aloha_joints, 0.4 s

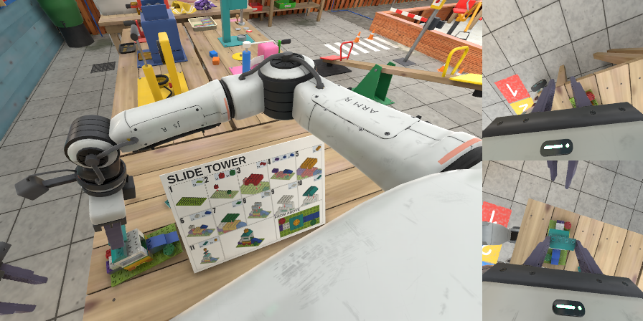R joints 86 4 -96 86 -92 65 -7, 421 137 166, 2 33 -94, 100 -2 1, 63. L joints 56 68 -70 112 74 -84 -69, 396 336 104, 0 0 -100, 93 -36 0, 40. Torso joints 386. Base. Head -29 50. Camera 137 -37 610, 56 -31 -77, -48 -88 0
[0.972, 1.189, -1.217, 1.952, 1.293, -1.462, -1.204, 0.31, 1.493, 0.064, -1.671, 1.500, -1.613, 1.128, -0.119, 0.49, 0.386, 0.000, 0.000, 0.000, -0.502, 0.876]

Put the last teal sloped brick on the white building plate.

[0.973, 1.190, -1.216, 1.954, 1.294, -1.464, -1.203, 0.31, 1.460, 0.090, -1.706, 1.553, -1.655, 1.093, -0.083, 0.41, 0.385, 0.000, 0.000, 0.000, -0.502, 0.876]
